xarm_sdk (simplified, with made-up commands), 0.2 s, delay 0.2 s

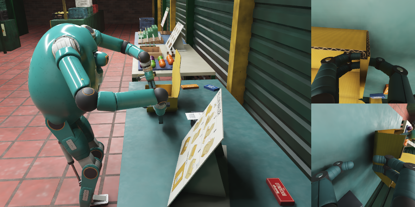R 457 -254 844, 6 75 -66, -2 66 75, 40, tips 0 -29 129, 12 28 130, -12 27 130. L 458 146 812, 25 -6 -97, 3 100 -5, 4, tips 0 13 129, 12 -8 130, -12 -8 130. Base. Camera 348 -1523 1410, 6 92 -37, 100 -7 -1
right.set_servo_cartesian([457.4, -253.6, 844.4, 131.5, 3.0, 178.2])
right.set_gripper_position(266)
right.move_thumb(0.0, -28.9, 129.5)
right.move_index(11.5, 28.1, 130.2)
right.move_middle(-11.5, 27.4, 130.4)
left.set_servo_cartesian([457.8, 146.1, 811.6, -177.0, 14.7, 179.3])
left.set_gripper_position(27)
left.move_thumb(0.0, 12.8, 128.9)
left.move_index(11.5, -8.2, 130.0)
left.move_middle(-11.5, -8.4, 130.0)
base.move(0.0, 0.0, 0.0)

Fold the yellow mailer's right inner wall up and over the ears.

right.set_servo_cartesian([458.1, -224.8, 847.7, 131.5, 3.0, 178.2])
right.set_gripper_position(265)
right.move_index(11.5, 28.3, 130.3)
right.move_middle(-11.5, 28.0, 130.6)
left.set_servo_cartesian([457.7, 146.0, 811.8, -176.8, 14.7, 179.5])
left.set_gripper_position(0)
left.move_thumb(0.0, -3.3, 117.7)
left.move_index(11.5, 4.2, 121.7)
left.move_middle(-11.5, 3.5, 122.0)
